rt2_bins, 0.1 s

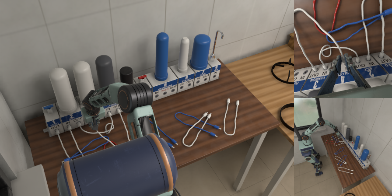R 658 71 90, 32 2 -95, -6 100 0, 14. Base. Camera -308 193 1298, 62 -27 -74, -40 -92 -1

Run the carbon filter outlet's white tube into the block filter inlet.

0 135 129 120 128 128 127 241 128 128 128
